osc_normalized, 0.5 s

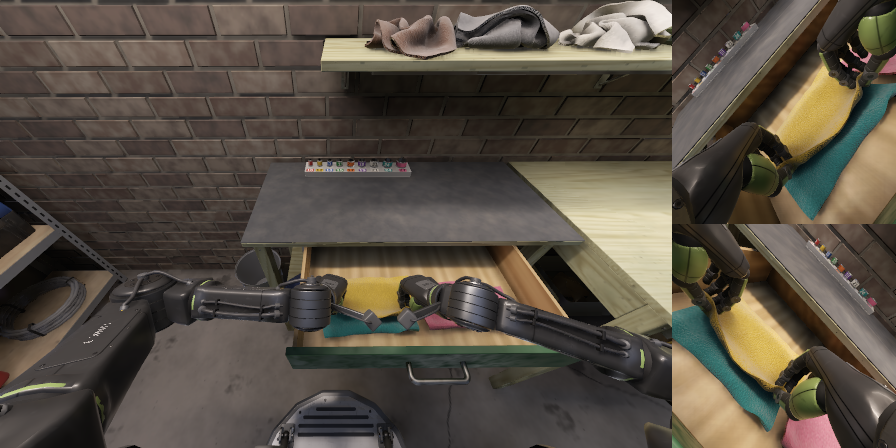R 350 -181 728, -6 -1 -100, 96 26 -6, 1, tips 18 42 122, 21 59 126, 4 58 125, -13 52 122, -28 54 109. L 354 0 727, -4 2 -100, -96 29 4, 1, tips 17 -44 121, 22 -61 126, 4 -59 126, -13 -54 122, -28 -56 109. Base. Head 0 45. Camera 102 -1 1280, 71 0 -71, 0 -100 0

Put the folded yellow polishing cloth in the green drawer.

[-0.089, 0.003, -0.083, -0.007, 0.048, 0.000, 1.00, 0.000, 0.000, 0.000, 0.000, 0.000, 0.000, 0.000, 0.000, 0.000, 0.000, 0.000, 0.000, 0.000, 0.000, 0.000, -0.084, 0.001, -0.087, 0.015, 0.053, 0.000, 1.00, 0.000, 0.000, 0.000, 0.000, 0.000, 0.000, 0.000, 0.000, 0.000, 0.000, 0.000, 0.000, 0.000, 0.000, 0.000, 0.000, 0.000, 0.000, 0.000, 0.000]
